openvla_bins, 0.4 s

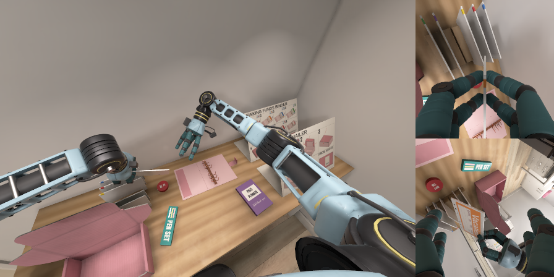R -94 50 547, -46 89 -5, 32 12 -94, 112, tips 19 -66 131, 19 66 131, -19 66 131, -19 -66 131. L -289 121 501, -26 40 88, -9 -92 38, 0, tips 19 7 130, 19 -7 130, -19 -7 130, -19 7 131. Base. Camera 1484, 0 -73 -68

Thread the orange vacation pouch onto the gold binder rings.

128 128 128 128 128 128 255 128 128 128 128 128 128 128 128 128 128 128 128 168 120 122 157 129 175 0 128 128 128 128 128 128 128 128 128 128 128 128 128 128 128
